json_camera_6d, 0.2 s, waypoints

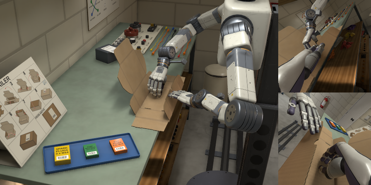R 101 7 1781, -9 95 30, -37 24 -90, 11, tips 17 34 124, 22 60 126, 4 60 125, -12 60 122, -28 62 109. L 216 83 1658, -17 67 73, 39 72 -57, 29, tips 55 -104 74, 27 -143 97, 5 -152 104, -19 -142 101, -40 -123 85. Base. Camera 1704, 1 -88 -47
{"right": {"position": [0.101, 0.007, 1.781], "rotation": [0.925, 0.195, -0.327, -0.368, 0.244, -0.897], "gripper": 0.011, "thumb": [0.017, 0.034, 0.124], "index": [0.022, 0.060, 0.126], "middle": [0.004, 0.060, 0.125], "ring": [-0.012, 0.060, 0.122], "little": [-0.028, 0.062, 0.109]}, "left": {"position": [0.216, 0.083, 1.658], "rotation": [0.905, -0.185, 0.383, 0.390, 0.722, -0.571], "gripper": 0.029, "thumb": [0.055, -0.104, 0.074], "index": [0.027, -0.143, 0.097], "middle": [0.005, -0.152, 0.104], "ring": [-0.019, -0.142, 0.101], "little": [-0.040, -0.123, 0.085]}, "base": [0.000, 0.000, 0.000]}

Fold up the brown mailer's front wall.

{"right": {"position": [0.107, 0.016, 1.789], "rotation": [0.925, 0.185, -0.331, -0.371, 0.251, -0.894], "gripper": 0.032, "thumb": [0.023, 0.014, 0.127], "index": [0.022, 0.060, 0.126], "middle": [0.004, 0.060, 0.125], "ring": [-0.012, 0.060, 0.122], "little": [-0.028, 0.062, 0.109]}, "left": {"position": [0.238, 0.101, 1.660], "rotation": [0.916, -0.183, 0.357, 0.344, 0.817, -0.463], "gripper": 0.028, "thumb": [0.055, -0.104, 0.074], "index": [0.027, -0.143, 0.097], "middle": [0.005, -0.153, 0.103], "ring": [-0.020, -0.140, 0.102], "little": [-0.040, -0.123, 0.085]}, "base": [0.000, 0.000, 0.000]}
